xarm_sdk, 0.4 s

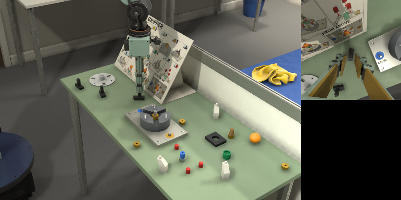R 779 333 832, 0 0 -100, 56 -83 0, 27. Base. Camera 1599 -835 1693, -46 70 -55, 83 55 1
arm.set_servo_cartesian([779.4, 333.2, 832.3, -179.9, 0.1, 33.9])
arm.set_gripper_position(132)
base.move(0.0, 0.0, 0.0)

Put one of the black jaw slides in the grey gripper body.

arm.set_servo_cartesian([780.3, 333.1, 806.9, -180.0, 0.0, 33.5])
base.move(0.0, 0.1, 0.0)
